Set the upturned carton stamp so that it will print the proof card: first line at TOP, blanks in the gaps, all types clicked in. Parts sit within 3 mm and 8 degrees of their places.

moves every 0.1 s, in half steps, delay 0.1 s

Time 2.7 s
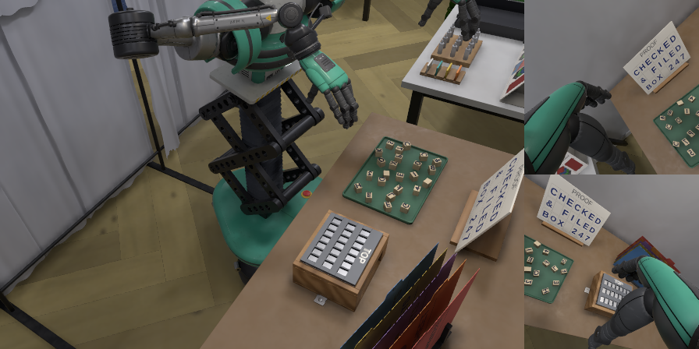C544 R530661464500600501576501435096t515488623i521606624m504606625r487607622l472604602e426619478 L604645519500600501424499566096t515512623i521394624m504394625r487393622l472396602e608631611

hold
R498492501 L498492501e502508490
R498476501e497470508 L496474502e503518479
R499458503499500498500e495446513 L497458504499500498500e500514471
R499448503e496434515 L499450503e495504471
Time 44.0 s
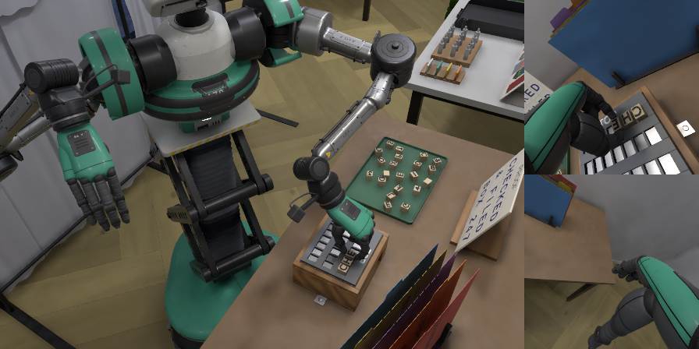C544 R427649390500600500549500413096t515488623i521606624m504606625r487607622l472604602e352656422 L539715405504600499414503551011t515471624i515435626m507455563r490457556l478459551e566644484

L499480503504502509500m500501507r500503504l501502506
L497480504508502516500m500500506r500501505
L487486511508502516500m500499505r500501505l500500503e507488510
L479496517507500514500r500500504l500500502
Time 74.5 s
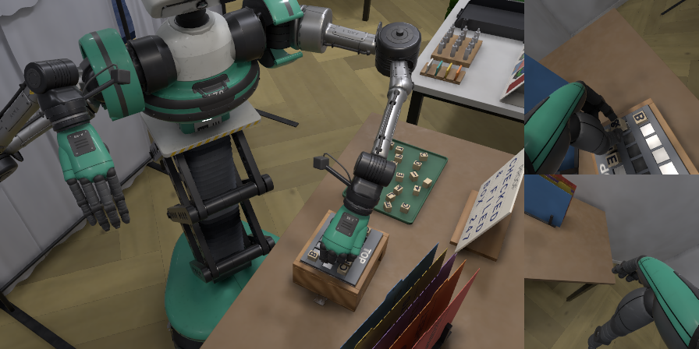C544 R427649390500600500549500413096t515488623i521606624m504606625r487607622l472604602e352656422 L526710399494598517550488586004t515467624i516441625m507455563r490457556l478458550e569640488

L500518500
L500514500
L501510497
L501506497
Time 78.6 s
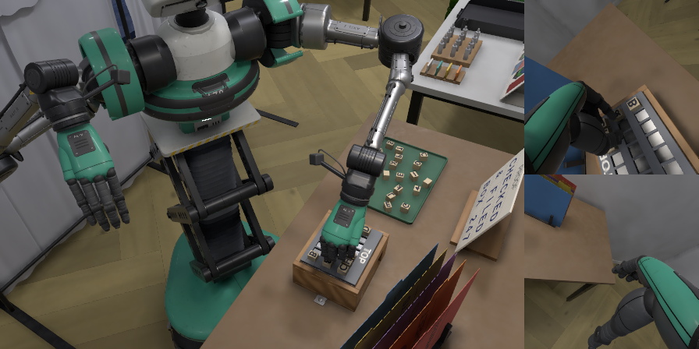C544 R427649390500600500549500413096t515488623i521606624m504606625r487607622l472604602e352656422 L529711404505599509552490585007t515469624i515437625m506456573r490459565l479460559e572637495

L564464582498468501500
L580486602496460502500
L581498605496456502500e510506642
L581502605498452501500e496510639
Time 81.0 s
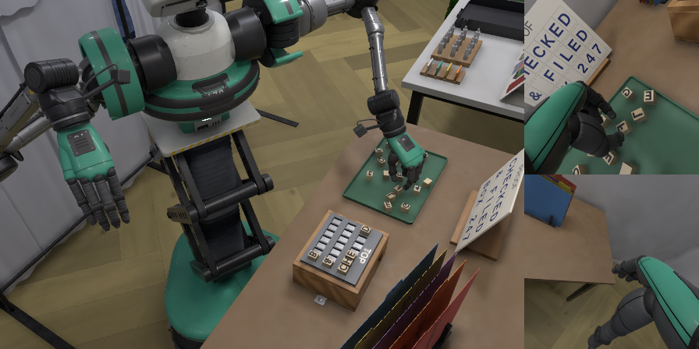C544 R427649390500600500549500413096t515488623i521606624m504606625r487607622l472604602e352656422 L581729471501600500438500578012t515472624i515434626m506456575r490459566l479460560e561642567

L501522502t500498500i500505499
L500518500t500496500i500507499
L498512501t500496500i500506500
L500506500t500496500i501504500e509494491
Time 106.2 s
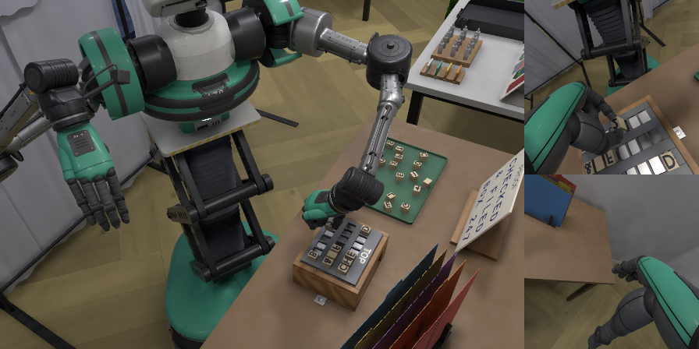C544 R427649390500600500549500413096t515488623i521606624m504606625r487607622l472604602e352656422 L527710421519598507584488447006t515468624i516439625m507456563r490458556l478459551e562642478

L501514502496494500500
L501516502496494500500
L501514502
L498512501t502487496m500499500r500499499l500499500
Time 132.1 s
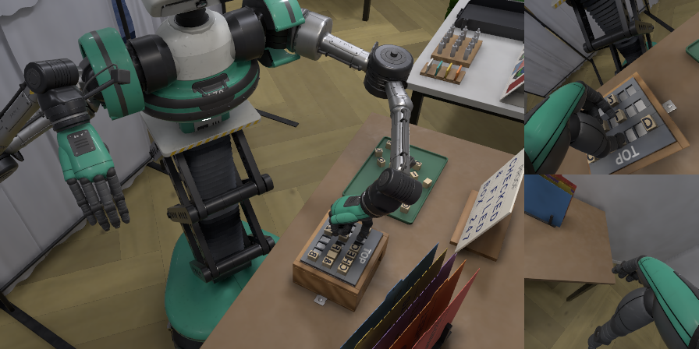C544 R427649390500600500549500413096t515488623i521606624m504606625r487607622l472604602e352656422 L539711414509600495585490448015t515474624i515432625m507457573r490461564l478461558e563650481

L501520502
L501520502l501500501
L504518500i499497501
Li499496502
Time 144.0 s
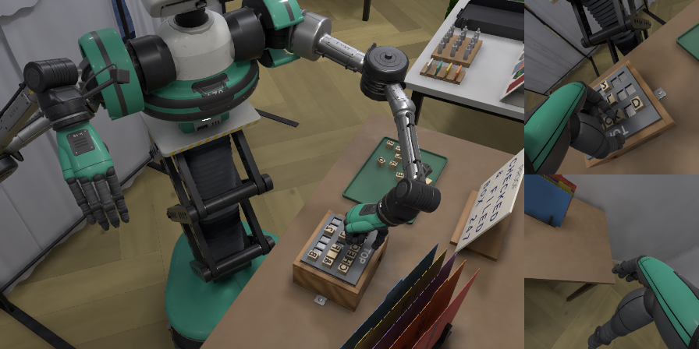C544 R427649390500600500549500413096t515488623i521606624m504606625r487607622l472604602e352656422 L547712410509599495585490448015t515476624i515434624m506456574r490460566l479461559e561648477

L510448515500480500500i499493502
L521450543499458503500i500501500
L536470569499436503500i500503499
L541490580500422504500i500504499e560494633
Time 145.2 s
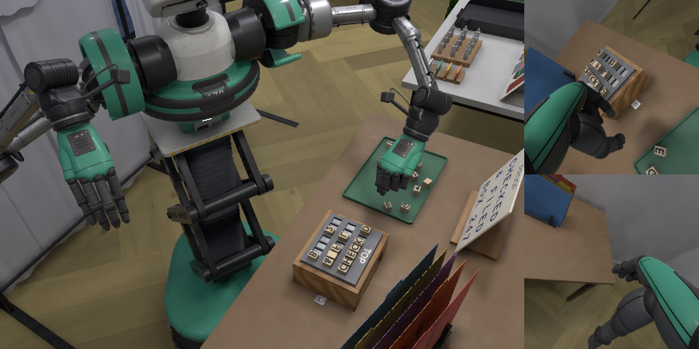C544 R427649390500600500549500413096t515488623i521606624m504606625r487607622l472604602e352656422 L566705447503600502566496575017t515475624i515430626m506456574r490460566l479461559e574641540

L525554548497424504500
L517570532496426502500
L511578519496430500500
L504570509496444500500
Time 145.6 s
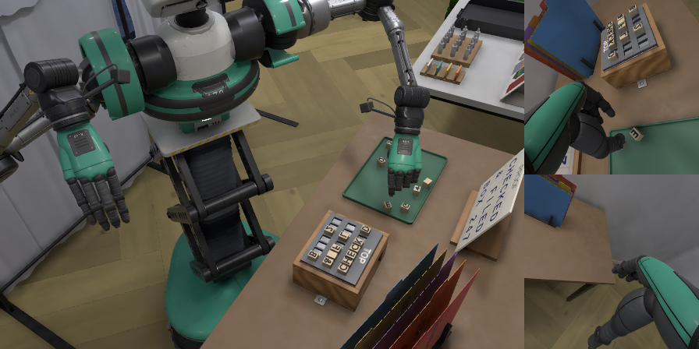C544 R427649390500600500549500413096t515488623i521606624m504606625r487607622l472604602e352656422 L570718456501600501516499599017t515475624i515430626m506456574r490460566l479461559e568639556

L501554502498460501500
L499534498500478500500
L499518498499492498500
L499506498499498498500
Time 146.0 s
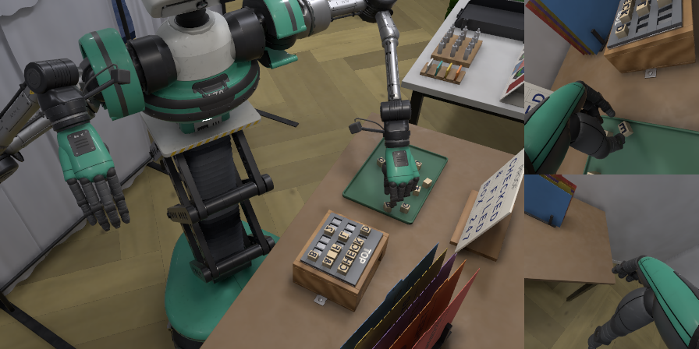C544 R427649390500600500549500413096t515488623i521606624m504606625r487607622l472604602e352656422 L571728456500600500491500600017t515475624i515430626m506456574r490460566l479461559e568640555

L500502500
hold
hold
L503506501500498500500
L504514503501496502500
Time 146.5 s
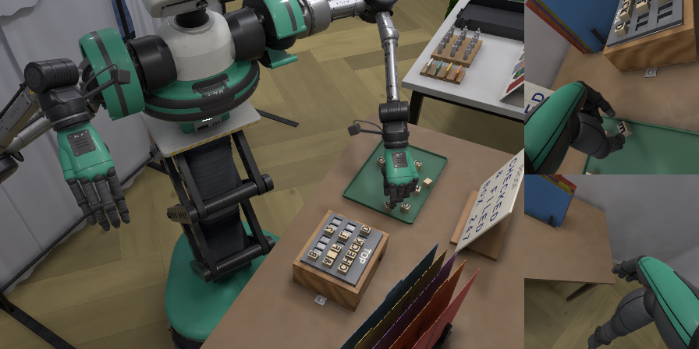C544 R427649390500600500549500413096t515488623i521606624m504606625r487607622l472604602e352656422 L571728456501600500491500600017t515475624i515430626m506456574r490460566l479461559e568640555

L502520504
L501522502t500498500i500504500
L500518500t500496500i500506500
L500514500t500496500i500506500
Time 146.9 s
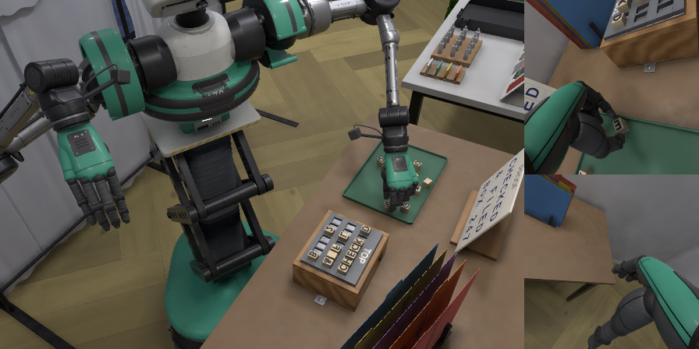C544 R427649390500600500549500413096t515488623i521606624m504606625r487607622l472604602e352656422 L571733457500600500489500599015t515474624i515432626m506456574r490460566l479461559e569641554

Lt500496500i501506500
L500502500t500496500i501505500
Lt500496500
Lt500498499i500504498
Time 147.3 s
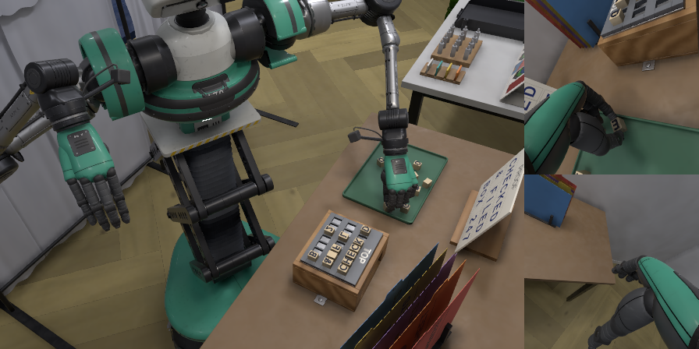C544 R427649390500600500549500413096t515488623i521606624m504606625r487607622l472604602e352656422 L571734457500600500489500599008t515471625i516438626m506456574r490460566l479461559e569642553

Lt501493498i501509497m500500498r500500499l500500499
Lt501488496i502514495m500500497r500500497l501500497
Lt501486496m500500497
L500494500t501486496i502513496m500500497r500500497
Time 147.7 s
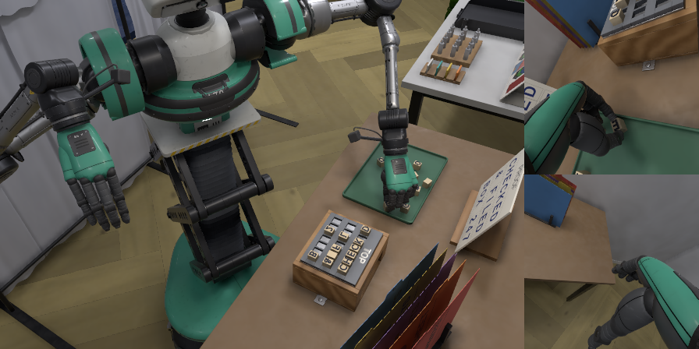C544 R427649390500600500549500413096t515488623i521606624m504606625r487607622l472604602e352656422 L571734457500600500489500599007t515470624i516440625m506456572r490460564l479461557e569642553

L500486500m500500497r500500497l501500498
L500466500500494500500m500500497l500500498
L500444500502482504500m500500497r500500497l500500498
L497414495503460507500m500500497l500500498
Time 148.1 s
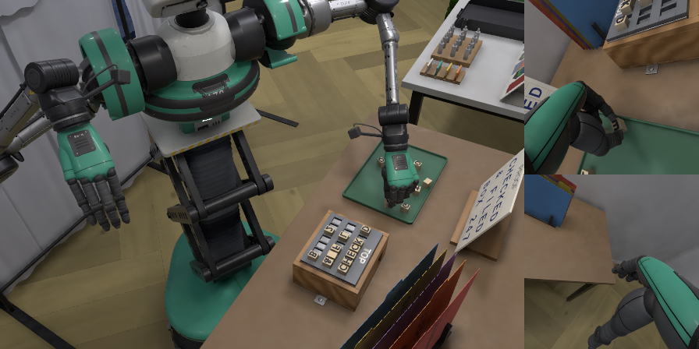C544 R427649390500600500549500413096t515488623i521606624m504606625r487607622l472604602e352656422 L571729457500600500486500599007t515470624i516440625m506456568r490460561l479461555e569641554

L491394486504442513500m500500497r500499497l500499498
L478394464504432513500
L463410442504432513500m500500497l500499498
L449440416502440513500
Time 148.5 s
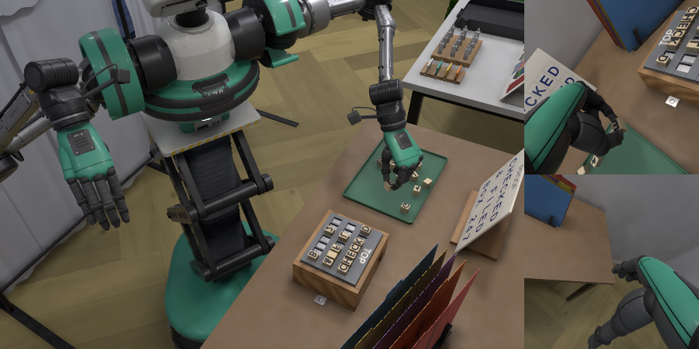C544 R427649390500600500549500413096t515488623i521606624m504606625r487607622l472604602e352656422 L568708451491600501447494584007t515470624i516440625m506456565r490459558l479460553e568638556

L439468401499448512500t502486496m500499498r500499499l500499499e543512362
L435486392500458509500e533510347
L436492393501468506500e516510348
L440510411500478504500r499499499e501516373
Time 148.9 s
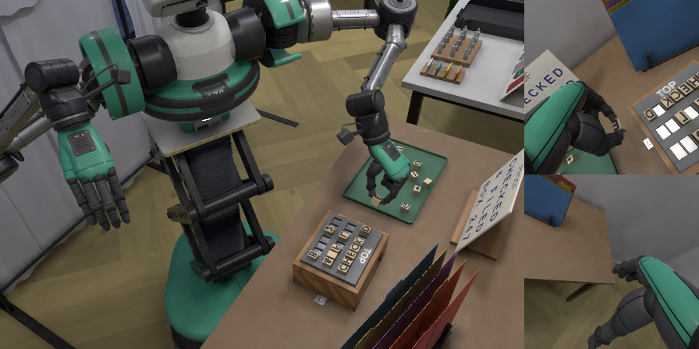C544 R427649390500600500549500413096t515488623i521606624m504606625r487607622l472604602e352656422 L555702430483599496421489561007t515470624i516440625m506455563r490459557l478459551e576641531

L455522433499486503500e493516406
L476530463498492501500
L491532486
L499524498
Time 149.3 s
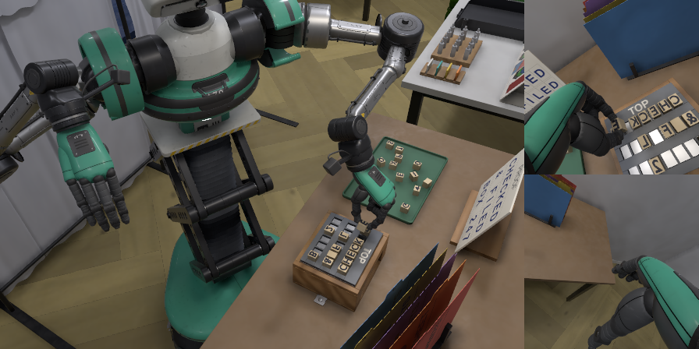C544 R427649390500600500549500413096t515488623i521606624m504606625r487607622l472604602e352656422 L547707418482598494416488553007t515470624i516440625m506455563r490458556l478459551e575645510

L500514500
L500506500
hold
hold
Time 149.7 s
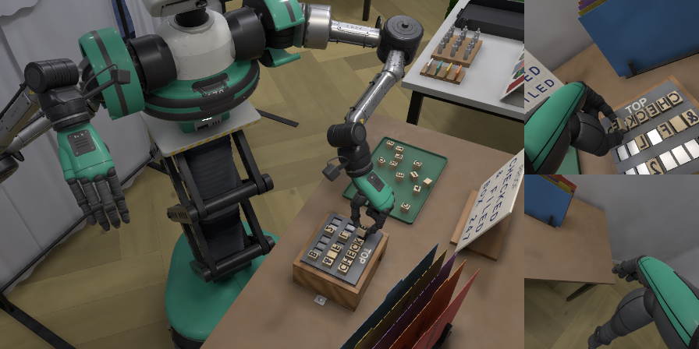C544 R427649390500600500549500413096t515488623i521606624m504606625r487607622l472604602e352656422 L547710418482598494416488553007t515470624i516440625m506455563r490458556l478459551e575646509

hold
L503508501499498503500
L503516501497498504500
L503518501496498502500
L503514501
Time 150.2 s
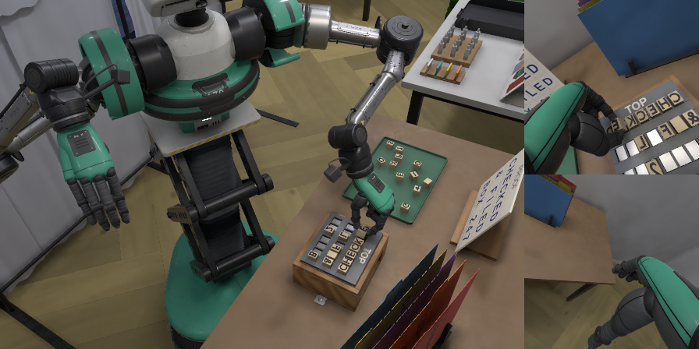C544 R427649390500600500549500413096t515488623i521606624m504606625r487607622l472604602e352656422 L547711418481598493416488552007t515470624i516440625m506455563r490458556l478459551e575647510

L503510501
L503506501
L504504500501500497500
L504504500502500495500
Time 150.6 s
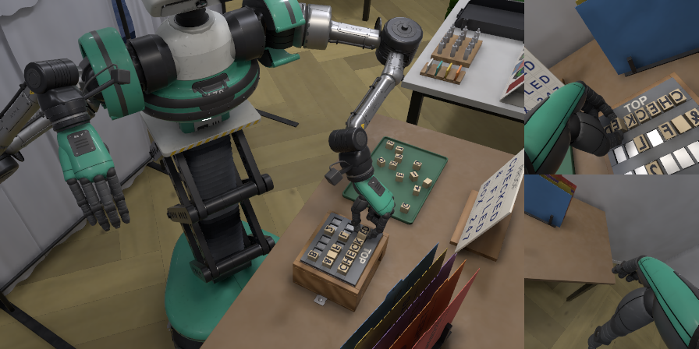C544 R427649390500600500549500413096t515488623i521606624m504606625r487607622l472604602e352656422 L548714418481598492415488552007t515470624i516440625m506455563r490458556l478459551e575648510

L498504501505500487500
L495504498508500480500
L491504495509500478500
L491504495508500479500
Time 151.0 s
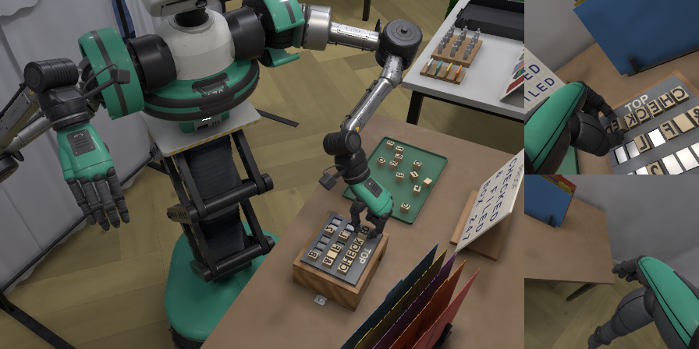C544 R427649390500600500549500413096t515488623i521606624m504606625r487607622l472604602e352656422 L548715418490599495415494552007t516470624i516440625m506455563r490458556l478459551e574648506

hold
hold
hold
hold
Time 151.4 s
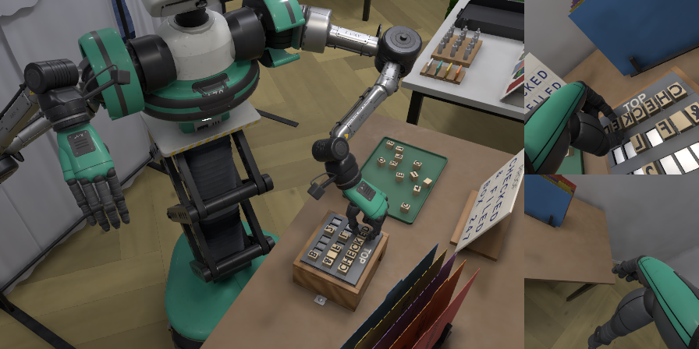C544 R427649390500600500549500413096t515488623i521606624m504606625r487607622l472604602e352656422 L547715418499600499414500552007t516470624i516440625m506455563r490458556l478459551e573649502

Lt501489497i501510497r500499500
L500502500t500496499i500503499
Lt500501500i500499500r500501500e500494496
Lt500501500i500499500r500501500
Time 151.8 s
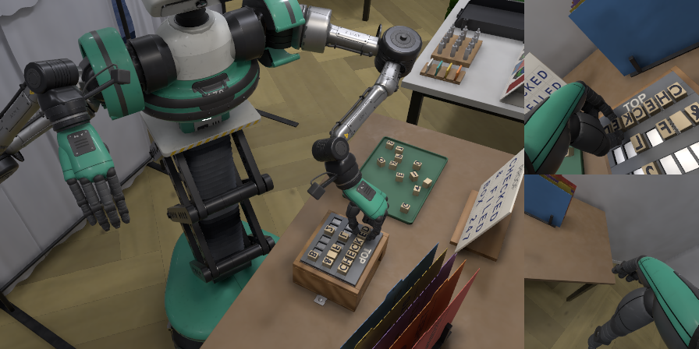C544 R427649390500600500549500413096t515488623i521606624m504606625r487607622l472604602e352656422 L547715418499600499414500552008t515470624i515440626m506455563r490457556l478459551e573649502

L498500501t500502500i500498500
L500496500t500502500i500498500
L500488500t500504500i500496500
L500482500502500499500t500503500i500495500m500500502r500500502l500501501
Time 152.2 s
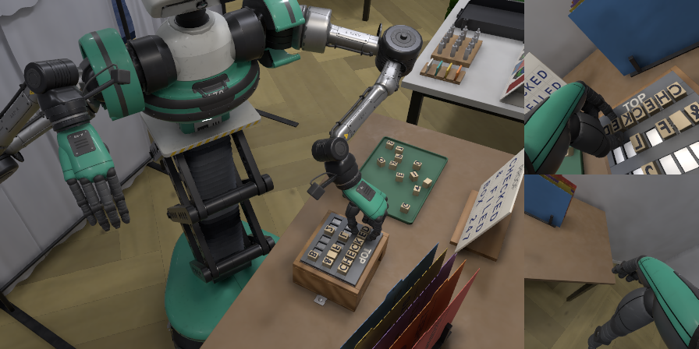C544 R427649390500600500549500413096t515488623i521606624m504606625r487607622l472604602e352656422 L547715418499600499414500552011t515473624i516437626m506455563r490458556l478459551e573648501

L498478501506500504500t500501500m500502504r500500504
L495478503509502509500t500499500m500501508r500501503l501502505
L484486512510502511500m500501504r500501506l501501504
L474496519507502510500m500500502
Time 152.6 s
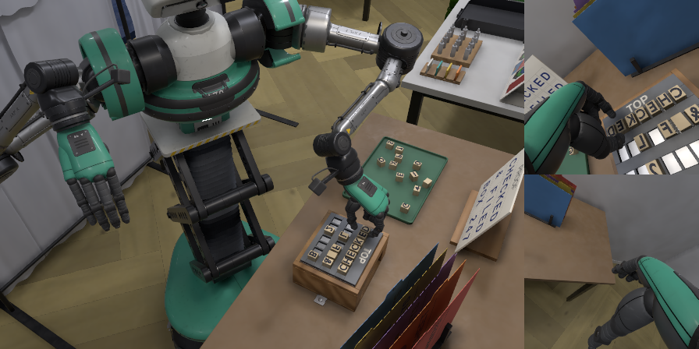C544 R427649390500600500549500413096t515488623i521606624m504606625r487607622l472604602e352656422 L547711418496600502415495552015t515475624i516432626m506456567r490459560l478460553e573647501

L480506514m500500502r500500504l500500502
L494514505r500500502
L500518500m500500502r500500502l500500502
L500520500503500501500m500500502
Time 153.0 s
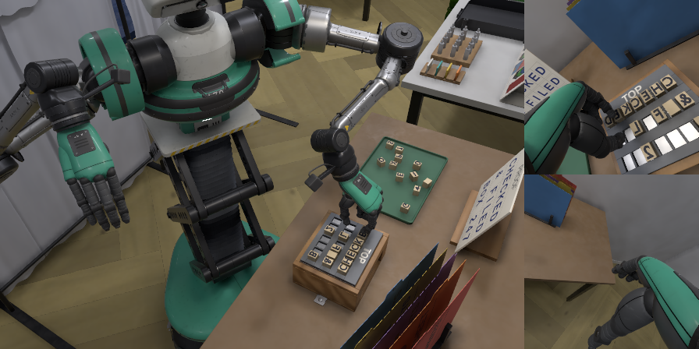C544 R427649390500600500549500413096t515488623i521606624m504606625r487607622l472604602e352656422 L543712421492600505415490552014t515474624i516433625m507457571r490460565l478461557e573647502

L499520503i499498500m500500502l501500502
L499518503m500500502
Li499496501m500500502
hold
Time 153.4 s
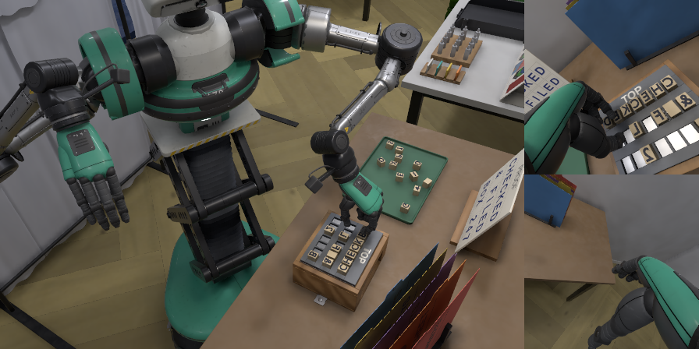C544 R427649390500600500549500413096t515488623i521606624m504606625r487607622l472604602e352656422 L543712420492600505415491552013t515474624i515435624m507457573r490460566l479461559e573648501

Lt500501500i500494502
L497510504i500493502
L500502504i500492502
L503480507t500501500i499493501
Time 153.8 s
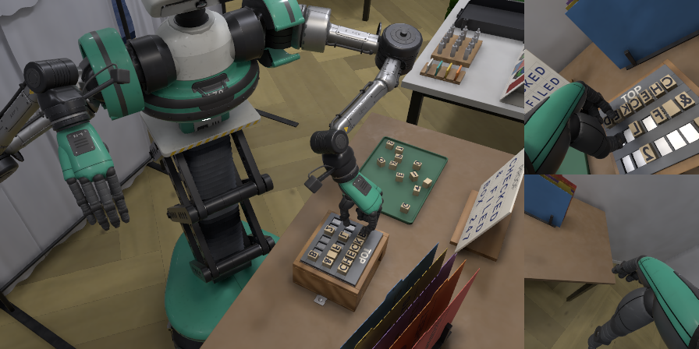C544 R427649390500600500549500413096t515488623i521606624m504606625r487607622l472604602e352656422 L543712421492600505415491552015t515475624i515433625m507457574r490460566l479461559e573648501

L513456514501504502500i499493501e509472524
L536450543499512498500i499500500
L561464577499520498500i500503499
L575482597499524498500i500504499
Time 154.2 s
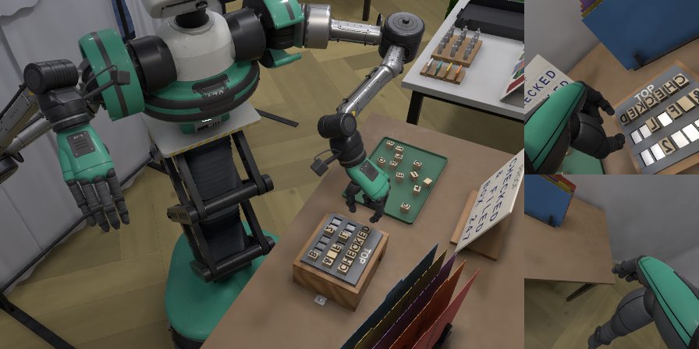C544 R427649389500600500549500413096t515488623i521606624m504606625r487607622l472604602e352656422 L548704427493600506418491557018t515475624i515427626m507457574r490460566l479461559e575643508

L580496602496528497500
L582502601496530497500
L582502601498530496500i500501500
L582502601498532496500
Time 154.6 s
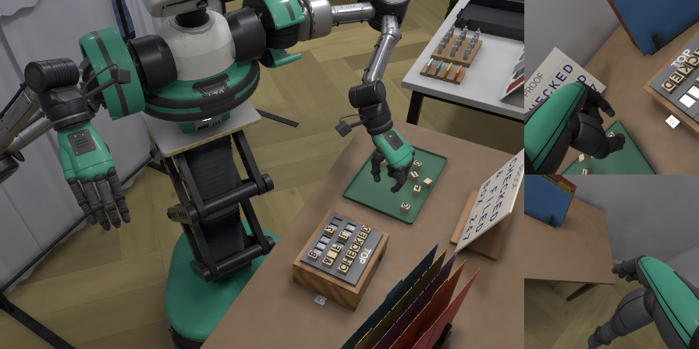C544 R427649390500600500549500413096t515488623i521606624m504606625r487607622l472604602e352656422 L565703448496600505432493573017t515476624i515430625m507457574r490460566l479461559e574641542

L582504601496532497500
L582510601496532497500e426484604
L581520599496530497500e433486579
L574542589495530498500e450488553
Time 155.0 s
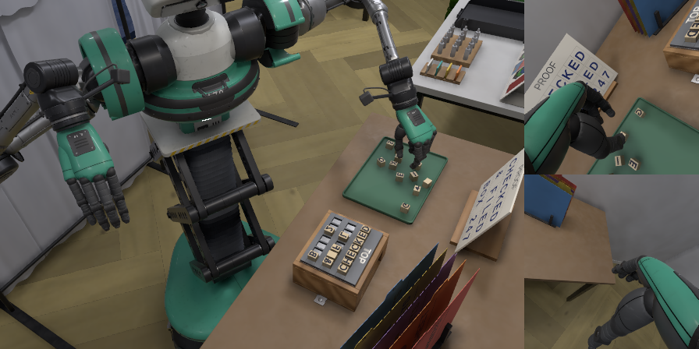C544 R427649390500600500549500413096t515488623i521606624m504606625r487607622l472604602e352656422 L582705470499600503451497587017t515476624i515430625m507457574r490460566l479461559e559636569

L564564578496528497500e473490526
L545580552496524497500e498502501
L524582526499520498500e515508486
L509566509499514498500
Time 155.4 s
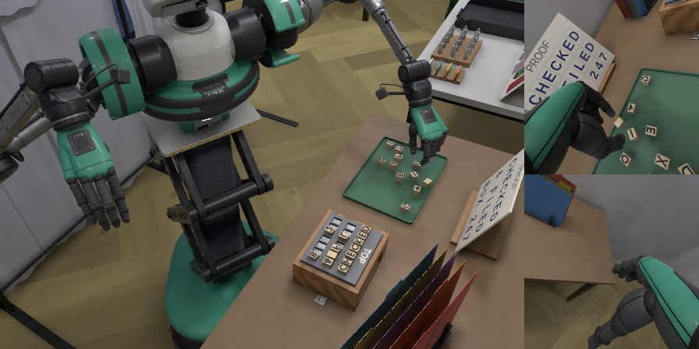C544 R427649390500600500549500413096t515488623i521606624m504606625r487607622l472604602e352656422 L594719484500600500468500595017t515476624i515430625m507457574r490460566l479461559e553635576

L501544502499508498500
L500526500
L498514501
hold
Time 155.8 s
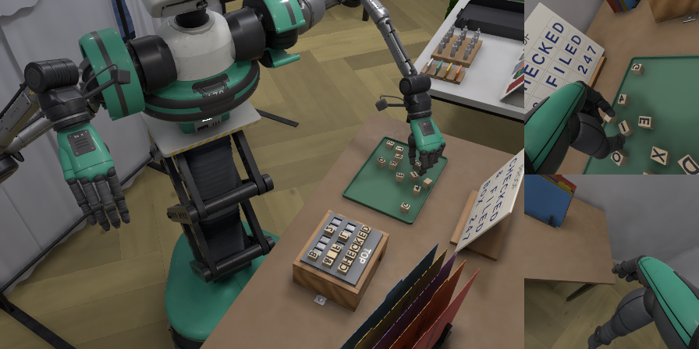C544 R427649390500600500549500413096t515488623i521606624m504606625r487607622l472604602e352656422 L594728484501600500473500596017t515476624i515430625m507457574r490460566l479461559e556636572

hold
L500500500
hold
L500502500
L499508498501502502500
L501516497
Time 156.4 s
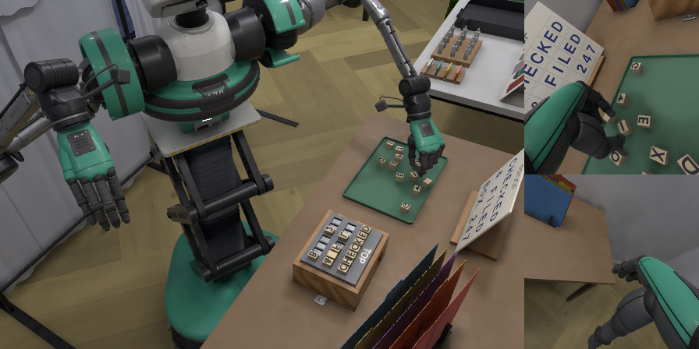C544 R427649390500600500549500413096t515488623i521606624m504606625r487607622l472604602e352656422 L594729484501600500473500596017t515476624i515430625m507457574r490460566l479461559e556636572

L502520499
L500522500t500498500i500502500
L500518500t500492500i501508500
L500514500t500498500i500502500
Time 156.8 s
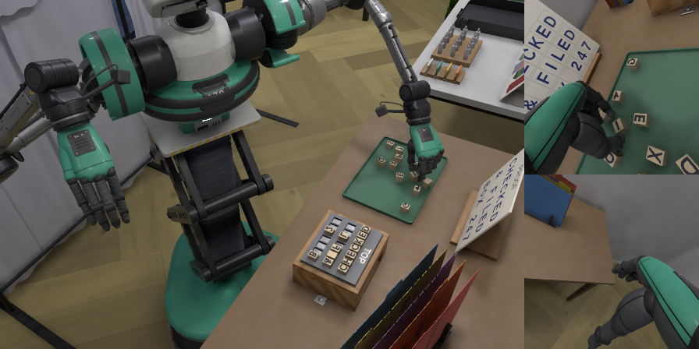C544 R427649390500600500549500413096t515488623i521606624m504606625r487607622l472604602e352656422 L594733484500600500474500596015t515475624i515431625m507457574r490460566l479461559e558637570

Lt500493499i501507499m500500498r500500498l500500499
L500502500t500497500i500503500m499500500r500501500l500501500
Li500504500r500500501
Lt500499500i500501500m500500501r500500501l500500501
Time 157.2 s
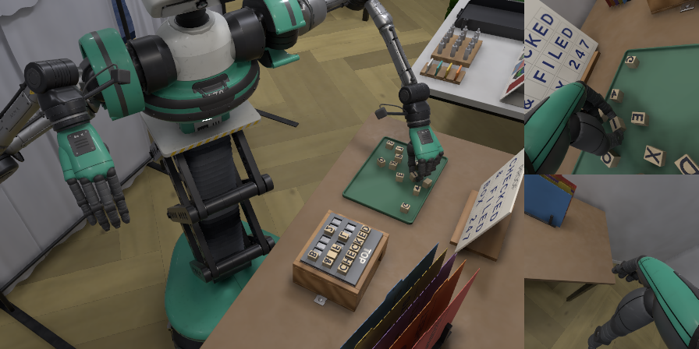C544 R427649390500600500549500413096t515488623i521606624m504606625r487607622l472604602e352656422 L594734484500600500473500596008t515470624i516437625m506457574r490460566l479461559e559637569

Lt501494498i501506498m500500498r500499498l500499499
Lt501488496i502511496m500500497r500500497l501500497
Lt501488496i502512496m500500497r500500497l501499497
L500492500t501487496i502513496m500500497r500500497l501499497
